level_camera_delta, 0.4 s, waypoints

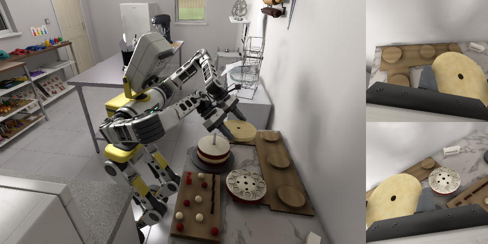R 194 486 656, 66 63 -41, -53 -1 -85, 0. L 281 486 798, 67 63 -39, -51 1 -86, 0. Base. Camera 676, 0 53 85, 100 0 0

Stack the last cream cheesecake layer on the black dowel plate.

R412501513500500500501 L410500510499501500501 B500500500
